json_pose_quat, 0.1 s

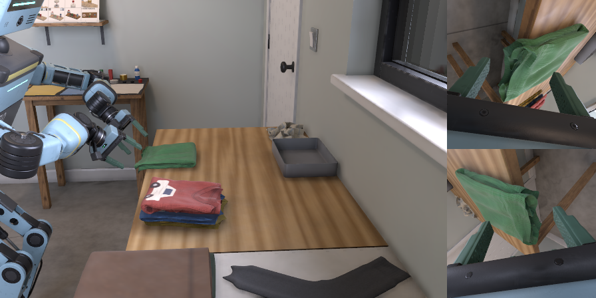R 531 -62 46, 67 37 -65, -70 0 -72, 85. L 535 77 43, 67 -35 -65, 70 2 72, 85. Base. Camera 788 -1458 602, 5 93 -36, 100 -5 0
{"right": {"position": [0.531, -0.062, 0.046], "rotation": [0.394, -0.691, 0.588, -0.149], "gripper": 0.085}, "left": {"position": [0.535, 0.077, 0.043], "rotation": [0.388, 0.684, 0.598, 0.154], "gripper": 0.085}, "base": [0.000, 0.000, 0.000]}

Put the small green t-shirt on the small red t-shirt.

{"right": {"position": [0.537, -0.061, 0.039], "rotation": [0.395, -0.690, 0.587, -0.152], "gripper": 0.091}, "left": {"position": [0.542, 0.076, 0.036], "rotation": [0.390, 0.684, 0.597, 0.157], "gripper": 0.091}}
